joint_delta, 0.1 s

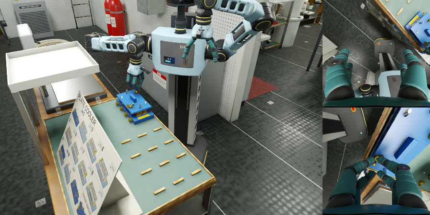R joints 101 51 -84 130 -76 103 -88, 336 -163 122, -2 -11 -99, 98 -20 0, 4, tips 18 -10 131, 19 10 131, -19 10 131, -19 -10 131. L joints 157 39 -118 97 -40 104 -39, 372 176 341, 0 0 -100, 0 -100 0, 112, tips 19 66 131, 19 -66 131, -19 -66 131, -19 66 131. Torso joints 625. Base. Camera 1299 331 710, -78 -28 -56, -33 94 -2

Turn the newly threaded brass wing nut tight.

R472538522519480460176501t500501500i500500501m500500500r500500500 L500500500500500500500500 B500500500
